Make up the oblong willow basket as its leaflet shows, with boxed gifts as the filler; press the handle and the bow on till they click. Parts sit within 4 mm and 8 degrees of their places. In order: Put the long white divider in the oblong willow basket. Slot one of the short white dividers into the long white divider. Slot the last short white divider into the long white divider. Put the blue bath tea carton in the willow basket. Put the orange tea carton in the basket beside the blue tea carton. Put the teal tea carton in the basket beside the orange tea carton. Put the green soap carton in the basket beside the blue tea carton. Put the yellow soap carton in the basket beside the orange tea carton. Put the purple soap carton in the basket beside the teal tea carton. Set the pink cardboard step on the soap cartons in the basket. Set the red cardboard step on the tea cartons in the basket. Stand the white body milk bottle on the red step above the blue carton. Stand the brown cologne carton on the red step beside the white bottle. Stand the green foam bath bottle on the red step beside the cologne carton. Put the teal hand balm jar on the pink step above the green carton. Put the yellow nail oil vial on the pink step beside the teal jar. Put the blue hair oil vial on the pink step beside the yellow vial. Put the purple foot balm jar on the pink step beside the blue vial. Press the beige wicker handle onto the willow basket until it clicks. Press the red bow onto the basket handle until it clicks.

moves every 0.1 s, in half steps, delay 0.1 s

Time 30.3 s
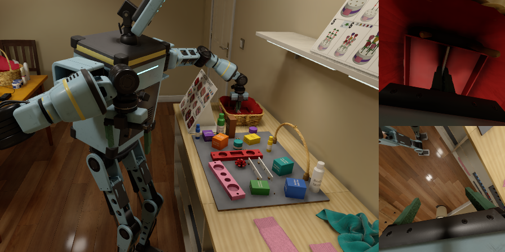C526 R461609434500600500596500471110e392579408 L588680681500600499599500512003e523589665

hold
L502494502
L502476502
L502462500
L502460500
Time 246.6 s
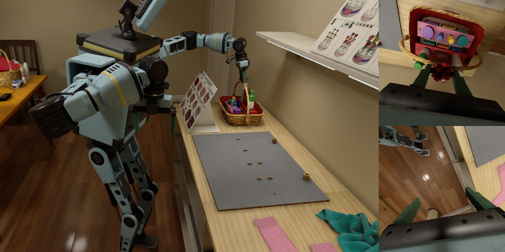C526 R477609461500600500599500490110e414579423 L590624670521598503489500599051e505571691

hold
L500502500
L500498500e500492498
hold
hold
hold
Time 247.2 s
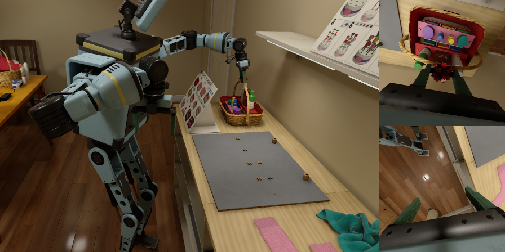C526 R477609461500600500599500490110e414579423 L590624670521598502489500599051e505570691

hold
hold
L500498500502500500515
L500500500
hold
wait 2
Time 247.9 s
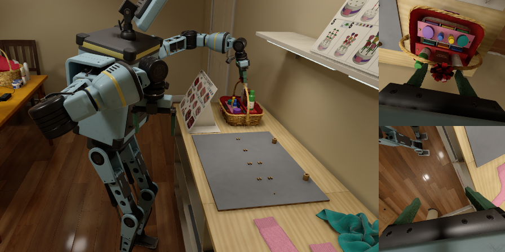C526 R477609461500600500599500490110e414579423 L590624670521598503489499599066e505570691

L500478502
L500456500
L499440498
L489438493
L457450473
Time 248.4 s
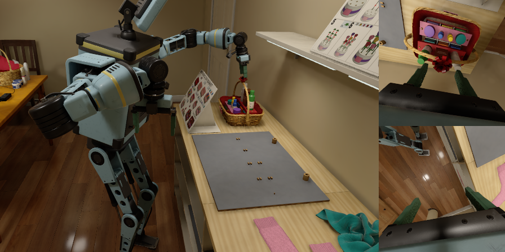C526 R477609461500600500599500490110e414579423 L589614670521598503489499599066e505568691

L424466450
L402476440
L400480437
L418486448
L442492462
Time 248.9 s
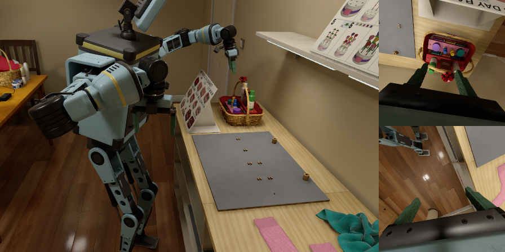C526 R477609461500600500599500490110e414579423 L570607658521598503489499599066e496569697

L470498480
hold
hold
hold
hold
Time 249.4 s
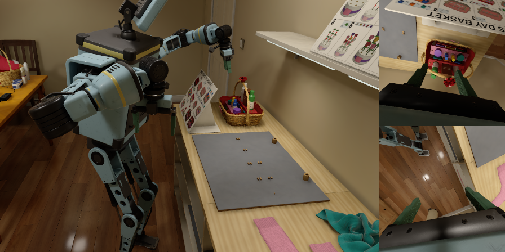C526 R477609461500600500599500490110e414579423 L562605653521598503489499599066e494570699

hold
hold
hold
hold
hold
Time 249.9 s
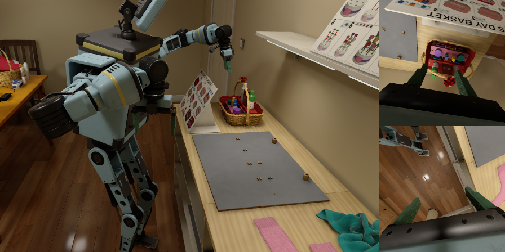C526 R477609461500600500599500490110e414579423 L562605653520598503489499599066e494570699

hold
hold
hold
hold
hold
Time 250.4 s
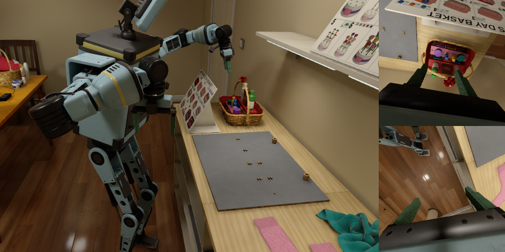C526 R477609461500600500599500490110e414579423 L562605653520598503489499599066e494570699

done
